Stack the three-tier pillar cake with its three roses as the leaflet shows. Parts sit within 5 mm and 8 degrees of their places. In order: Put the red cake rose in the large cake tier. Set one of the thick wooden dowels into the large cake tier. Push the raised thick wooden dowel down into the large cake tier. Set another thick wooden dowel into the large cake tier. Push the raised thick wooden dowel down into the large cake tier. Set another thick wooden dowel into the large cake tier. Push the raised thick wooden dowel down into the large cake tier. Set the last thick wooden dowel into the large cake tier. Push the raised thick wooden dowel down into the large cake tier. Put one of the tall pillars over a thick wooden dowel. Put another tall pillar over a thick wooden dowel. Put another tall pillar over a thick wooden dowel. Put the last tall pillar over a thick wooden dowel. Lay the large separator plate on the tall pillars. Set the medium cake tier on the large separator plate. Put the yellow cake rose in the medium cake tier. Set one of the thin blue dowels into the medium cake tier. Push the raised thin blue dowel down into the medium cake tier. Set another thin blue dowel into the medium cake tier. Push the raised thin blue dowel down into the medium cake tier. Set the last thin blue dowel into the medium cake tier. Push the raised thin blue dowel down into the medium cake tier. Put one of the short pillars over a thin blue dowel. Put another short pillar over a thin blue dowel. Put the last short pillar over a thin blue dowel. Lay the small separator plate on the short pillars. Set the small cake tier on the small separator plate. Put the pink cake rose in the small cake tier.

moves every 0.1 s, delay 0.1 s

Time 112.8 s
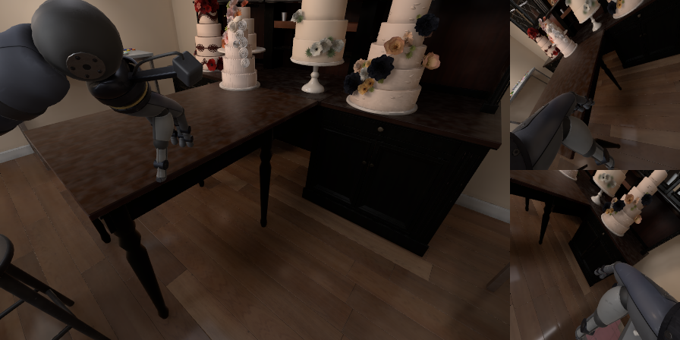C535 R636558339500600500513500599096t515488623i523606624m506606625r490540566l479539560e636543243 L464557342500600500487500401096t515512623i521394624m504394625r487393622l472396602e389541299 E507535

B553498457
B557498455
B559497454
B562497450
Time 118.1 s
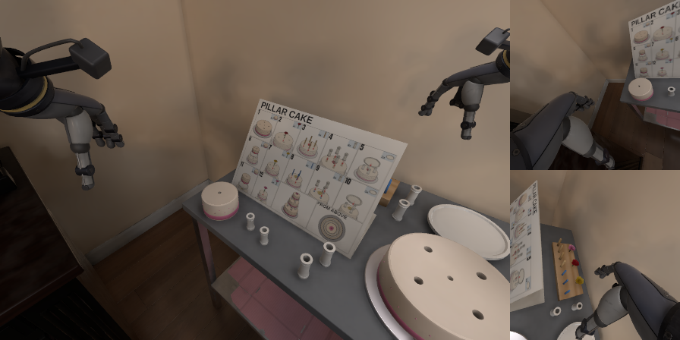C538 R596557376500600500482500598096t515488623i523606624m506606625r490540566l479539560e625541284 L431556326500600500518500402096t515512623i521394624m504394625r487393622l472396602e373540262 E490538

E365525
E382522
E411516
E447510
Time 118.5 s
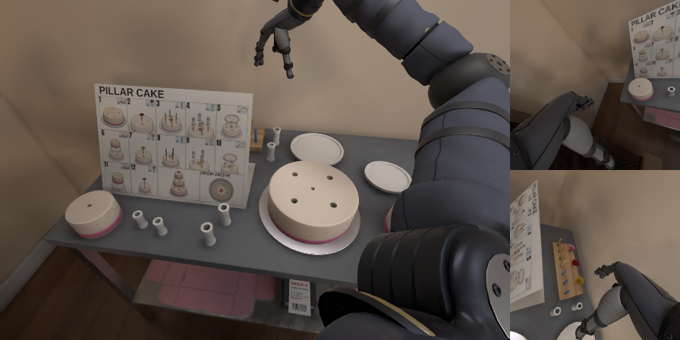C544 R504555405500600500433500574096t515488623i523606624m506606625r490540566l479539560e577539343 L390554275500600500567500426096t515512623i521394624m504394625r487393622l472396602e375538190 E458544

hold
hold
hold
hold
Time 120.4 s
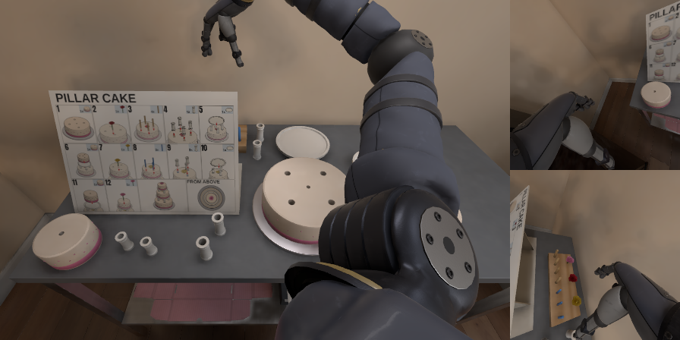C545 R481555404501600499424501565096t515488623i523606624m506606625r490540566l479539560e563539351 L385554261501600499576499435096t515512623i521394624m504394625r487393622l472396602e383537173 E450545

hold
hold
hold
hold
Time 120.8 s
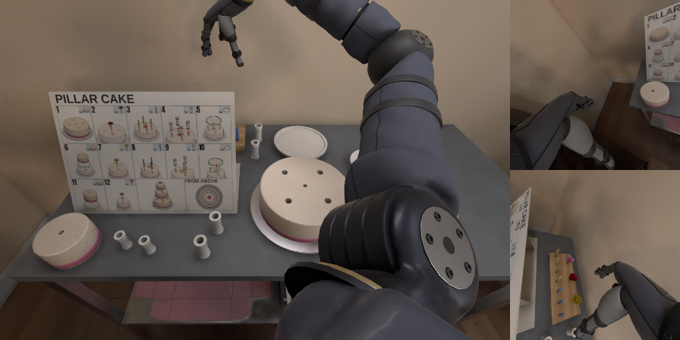C545 R481554404500600500424500565096t515488623i523606624m506606625r490540566l479539560e562539351 L385553261500600500576500435096t515512623i521394624m504394625r487393622l472396602e381537174 E450545

hold
hold
hold
R492511505501497499500t500508501i501489501m500492500
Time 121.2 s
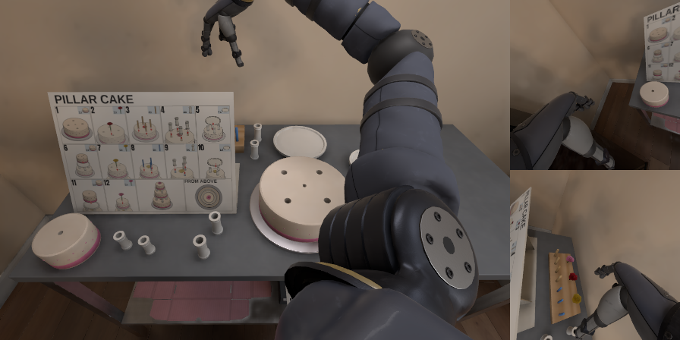C545 R481554404500600500424500565096t515488623i523606624m506606625r490540566l479539560e562539352 L385553261500600500576500435096t515512623i521394624m504394625r487393622l472396602e381537174 E450545

R485522509502493499500t500512501i501485501m500488500
R477533513503489498500t500512501i500486501m500488500
R472539516505486497500t500512500i500489500m500488500
R471542517506484497500t500511500i500495500m500489500
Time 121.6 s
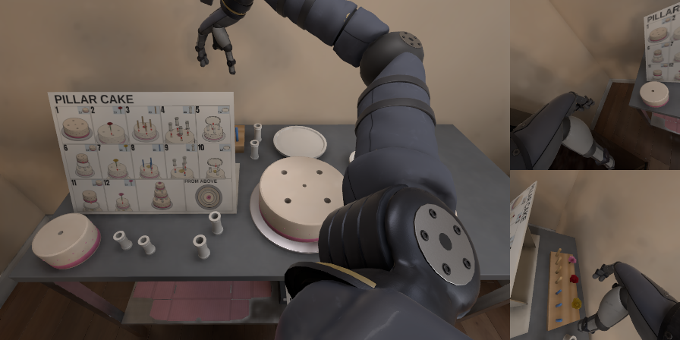C545 R475562408502600502418500557080t515499624i524592625m506596625r490540566l479539560e558540354 L385553261500600500576500435096t515512623i521394624m504394625r487393622l472396602e381537174 E450545

R472542517506483497500t500506500i500497500m500495500
R474542516506483498500t500501500i500501500e474509507
R474543515506483498500t500513500i499493500m500495500r500500498l500500499e474510505
R475544515507484499500t500502500i500498500m500497500r500500499l500500499
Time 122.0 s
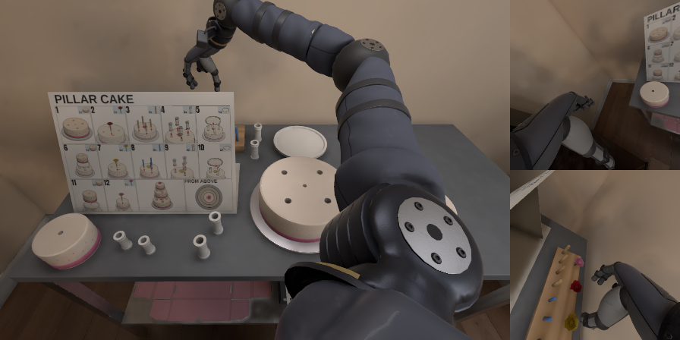C545 R463580415505599511407501535064t515507624i524586626m506587625r490540566l479539560e547544357 L385553261500600500576500435096t515512623i521394624m504394625r487393622l472396602e381537174 E450545

R476544514506485499500t501516499i500493500m500492499r500500499l500500499
R483539511505488500500t500495500i500502500m501501500r500500501l500500501
R489531507504491500500l500500501
R495517503
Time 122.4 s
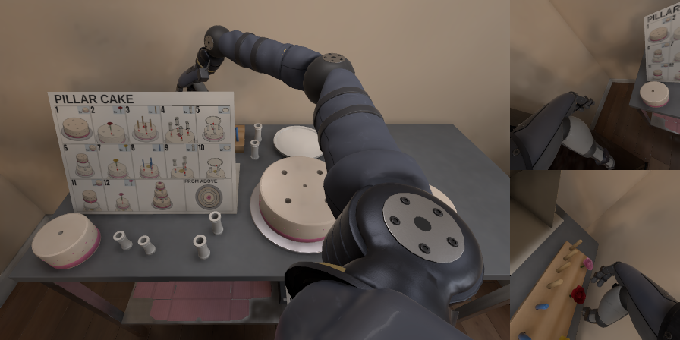C545 R453599421503598520401500515048t516518624i524581626m506581625r490540565l479539559e535551358 L385553261500600500576500435096t515512623i521394624m504394625r487393622l472396602e381537174 E450545

Rm500501500
hold
hold
hold
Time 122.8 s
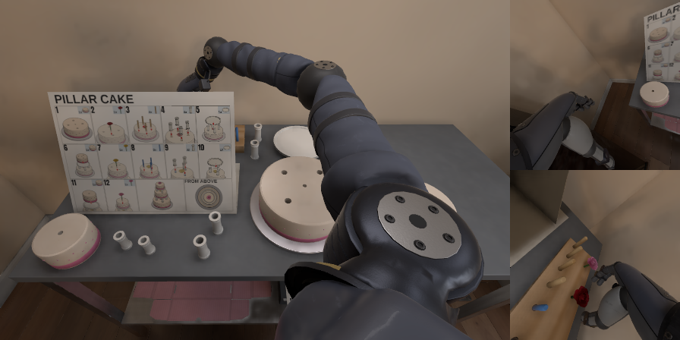C545 R452603422503597522401500511060t515509625i523584626m507584625r490540566l478539560e533553359 L385553261500600500576500435096t515512623i521394624m504394625r487393622l472396602e381537174 E450545

hold
hold
R500510500500499500500t500505500i500496500m500495500
R501520500
R501525500t500505500m500495500
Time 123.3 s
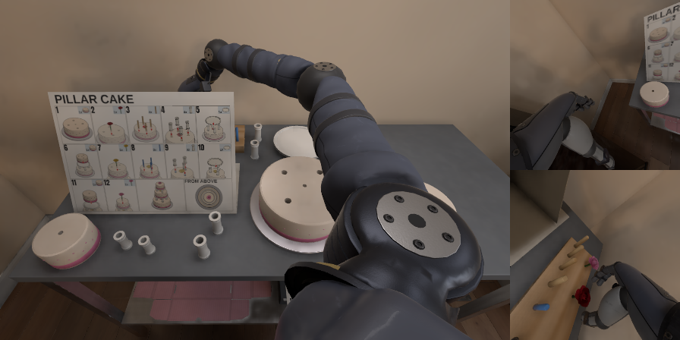C545 R452606422503597522401500510056t515511625i523582626m507582625r490540566l478539560e533554359 L385553261500600500576500435096t515512623i521394624m504394625r487393622l472396602e381537174 E450545

R500522500t500504500i500495500m500495500
R500514500t500504500i500495500m500495500
Rt500504500i500495500m500495500
Rt500504500i500494500m500495500
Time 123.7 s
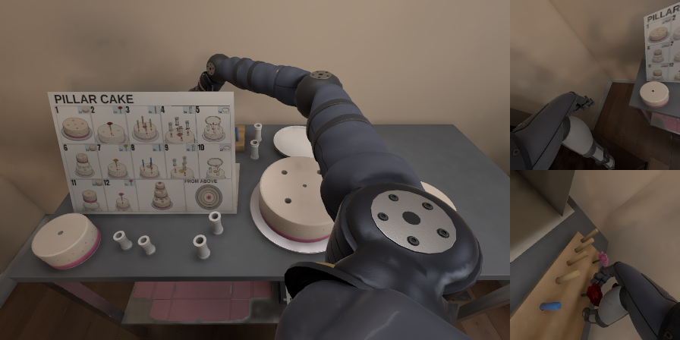C545 R452614422502597522401500510045t515517625i523577626m506576625r490540566l478539560e533558359 L385553261500600500576500435096t515512623i521394624m504394625r487393622l472396602e381537174 E450545

Rt500504500i500494500m500495500
Rt500504500i500494500m500495500
Rt500505500i500494500m500495500
Rt500505500i500494500m500495500
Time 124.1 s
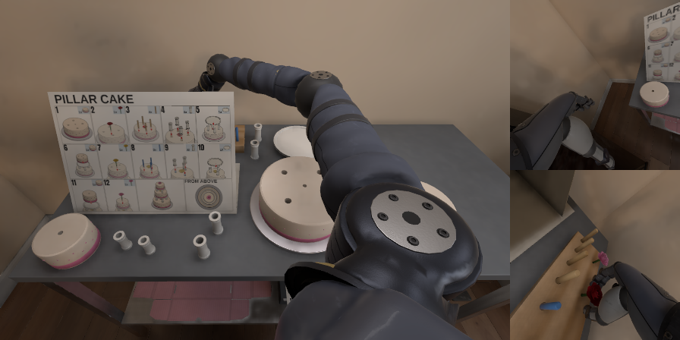C545 R452613422502597522401500510034t515521625i523570626m506570625r490540566l478539560e533558359 L385553261500600500576500435096t515512623i521394624m504394625r487393622l472396602e381537174 E450545

Rt500505500i500494500m500495500
Rt500505500i500494500m500495500
Rt500505500i500494500m500495500
Rt500501500i500499500m500495500
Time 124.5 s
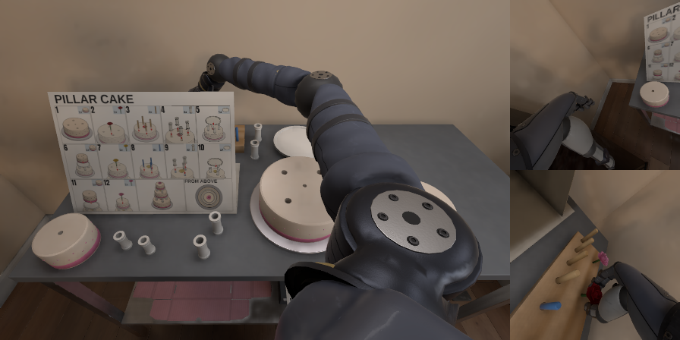C545 R452613422502597522401500510023t515526625i523564626m506564625r490540566l478539560e533558359 L385553261500600500576500435096t515512623i521394624m504394625r487393622l472396602e381537174 E450545

Ri500499499m500495500
Rm500495500
Rm500495500
Rm500495500
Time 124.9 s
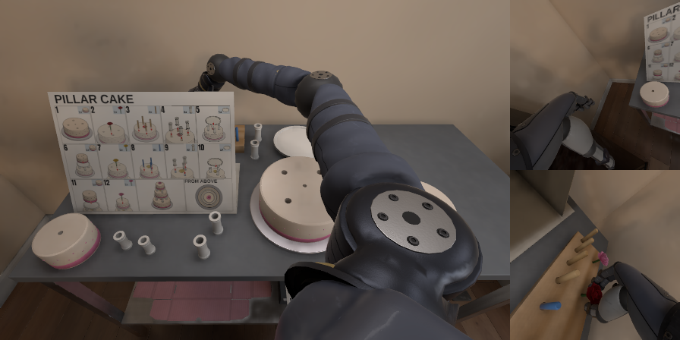C545 R452613422502597522401500510020t515526625i524563626m506558625r490540566l478539560e533558359 L385553261500600500576500435096t515512623i521394624m504394625r487393622l472396602e381537174 E450545

Rm500494500
Rt500505499m500499499
Rt500506499i500498500r500500498l501500498
hold
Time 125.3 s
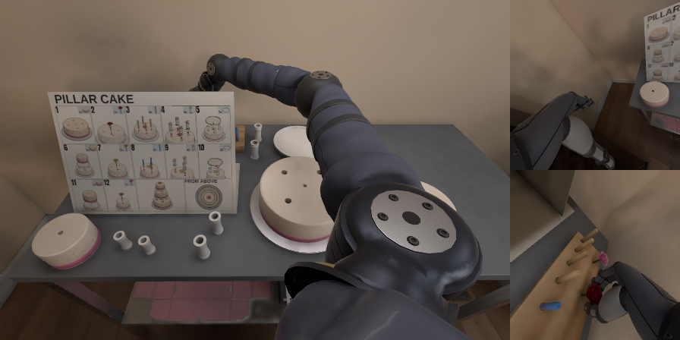C545 R452613422503597522401500510018t515526625i524563625m507554626r490540566l478539560e533558359 L385553261500600500576500435096t515512623i521394624m504394625r487393622l472396602e381537174 E450545

Rr500500497l500500497
R500498500r500501498e500495500
R500487500
R499473500
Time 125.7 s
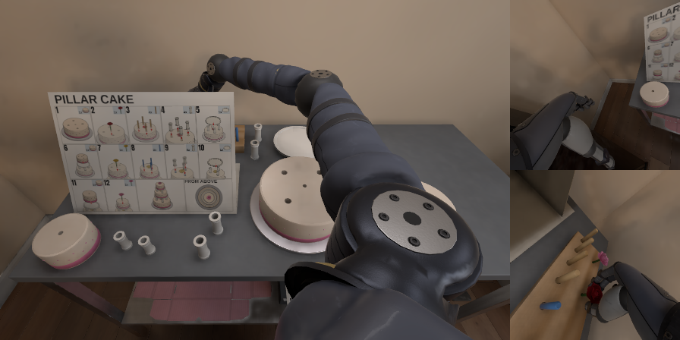C545 R452613422503597522401500510017t515527625i524564626m507555625r490540563l478539557e533558359 L385553261500600500576500435096t515512623i521394624m504394625r487393622l472396602e381538174 E450545

R500461499
R500453498
R499449494
R498448490e502476498
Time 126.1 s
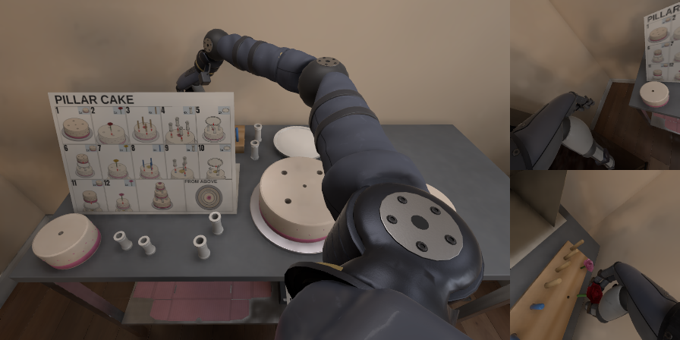C545 R452596422502597523401500510017t515528625i524564626m507555625r490541563l478539557e534552359 L385553261500600500576500435096t515512623i521394624m504394625r487393622l472396602e381538174 E450545

R497448486
R496449481
R495452476
R495455472500501500500
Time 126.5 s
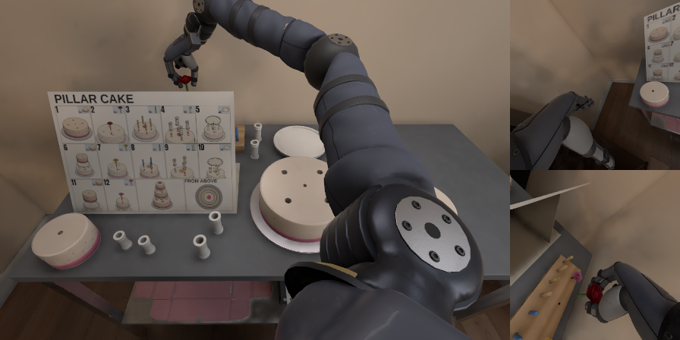C545 R451574415502597523401500510017t515528625i524564626m507555625r490541563l478539557e535542358 L385553261500600500576500435096t515512623i521394624m504394625r487393622l472396602e381537174 E450545

R494458467
R494461463e505481496
R493465460e505481495
R492469457t502504499i499497499e504483495
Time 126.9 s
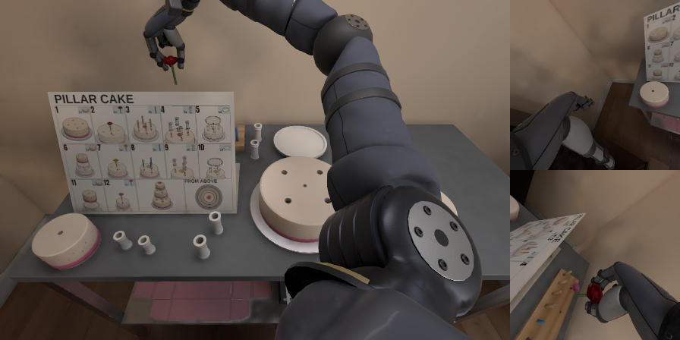C545 R448556400502597523401500511017t515528625i524564626m507555625r490541563l478539557e538535356 L385553261500600500576500435096t515512623i521394624m504394625r487393622l472396602e381537174 E450545

R491473454
R491476452
R491481451
R491485449
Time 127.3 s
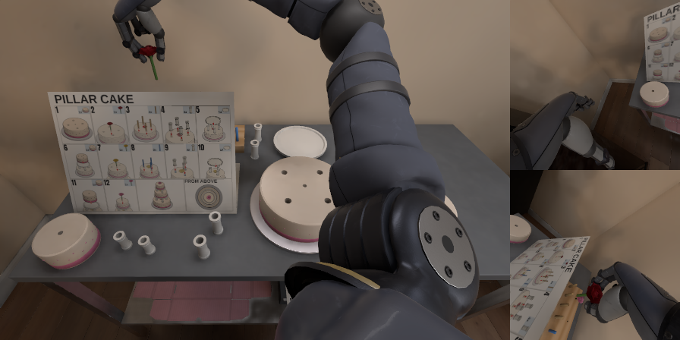C545 R444545381503597523401500511017t516528624i524563626m507555625r490541563l478539557e539528354 L385553261500600500576500435096t515512623i521394624m504394625r487393622l472396602e381537174 E450545

R491489448499501500500e497487495
R490493448e495486495
R490498447e493487495
R491503447
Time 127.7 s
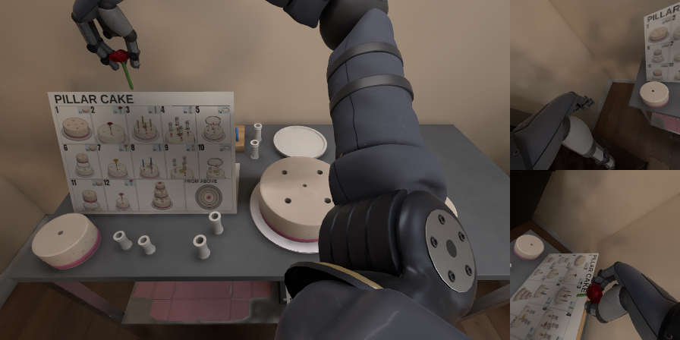C545 R440541358503597522401500512016t516528624i524563626m507555625r490541563l478539557e537523352 L385553261500600500576500435096t515512623i521394624m504394625r487393622l472396602e381538174 E450545

R491509448t499503499
R491513450
R491519452500500500500e485491496
R491525454e483492495
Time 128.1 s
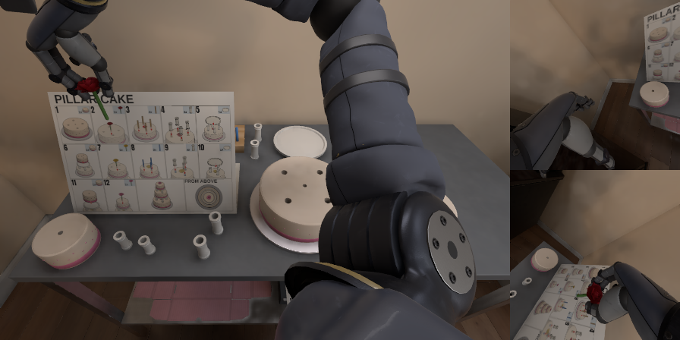C545 R436545336503597523401500512016t515528624i524563626m507555625r490541563l478539557e533519351 L385553261500600500576500435096t515512623i521394624m504394625r487393622l472396602e381537174 E450545

R492531457e482495496
R493536461
R494542468
R495546474
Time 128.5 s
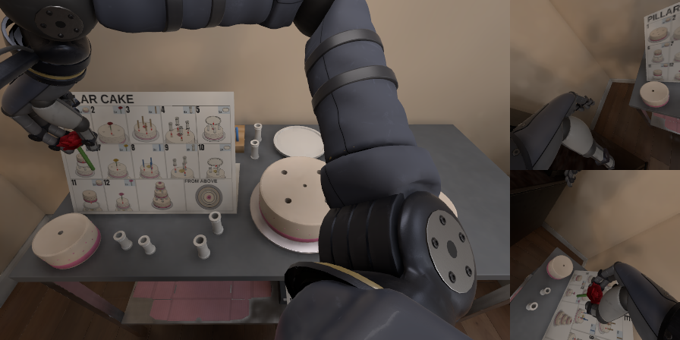C545 R433559319503597523401500512016t515528624i524563625m507555625r490541563l478539557e525517349 L385553261500600500576500435096t515512623i521394624m504394625r487393622l472396602e381537174 E450545

R497549481
R498549486500501500500e483513503
R499543492e486513503
R499533496e491512504
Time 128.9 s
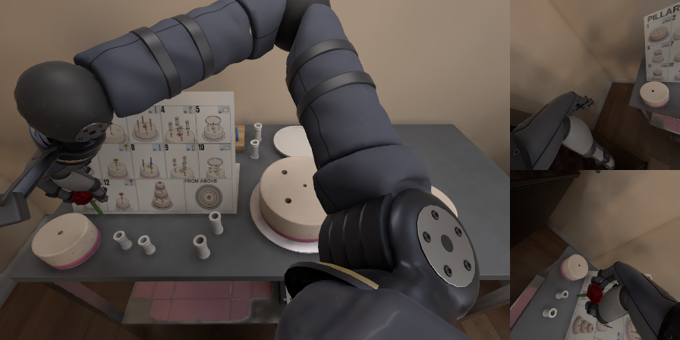C545 R431580311503597523401500513016t515528624i524563625m507555625r490541563l478539557e516522350 L385553261500600500576500435096t515512623i521394624m504394625r487393622l472396602e381537174 E450545

R500519499e496508503
hold
hold
hold
hold
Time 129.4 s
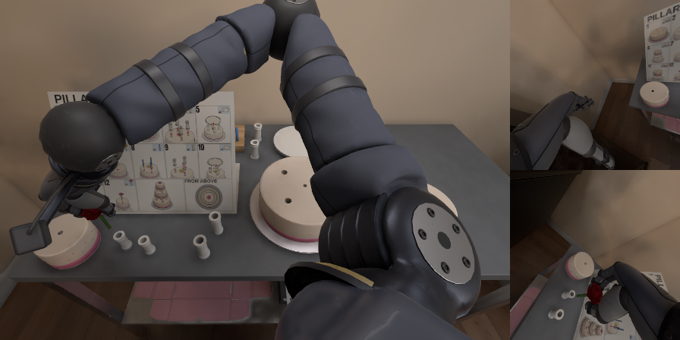C545 R431587310503597523401500513016t515528624i524563625m507555625r490541563l478539557e513525351 L385553261500600500576500435096t515512623i521394624m504394625r487393622l472396602e381537174 E450545

hold
B500500496
B500500488
B500500479
R501500501 B500500470
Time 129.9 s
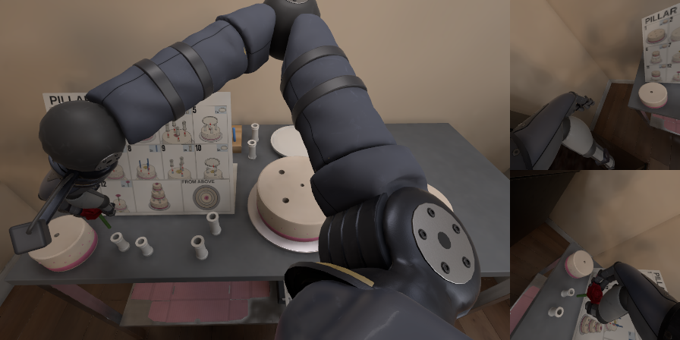C545 R431587311503597523401500513016t515528624i524563625m507555625r490541563l478539557e513525351 L385553261500600500576500435096t515512623i521394624m504394625r487393622l472396602e382537173 E450545

L501500501 B500500462
L501500501 B500500455
R501500500 B500500448
B500500442
